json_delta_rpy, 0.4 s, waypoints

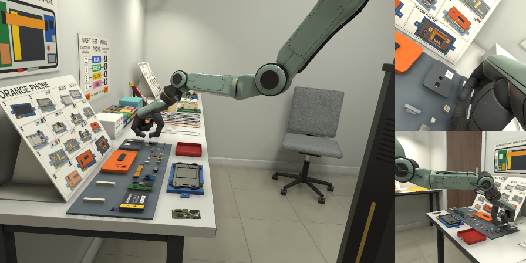R 606 389 38, 0 0 -100, 58 82 0, 2, tips 22 41 129, 24 72 131, 8 53 90, -14 48 79. Base. Camera -387 771 376, 82 -50 -27, -50 -86 8

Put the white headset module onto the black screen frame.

{"arm": {"position": {"x": -1.6, "y": 0.7, "z": -4.3}, "rotation": {"roll": 0.1, "pitch": -0.4, "yaw": -0.3}, "thumb": {"thumb_x": 0.1, "thumb_y": 0.1, "thumb_z": 0.0}, "index": {"index_x": -0.4, "index_y": 0.0, "index_z": -0.1}, "middle": {"middle_x": 0.0, "middle_y": 0.1, "middle_z": -0.6}, "ring": {"ring_x": 0.0, "ring_y": 0.0, "ring_z": 0.1}}}
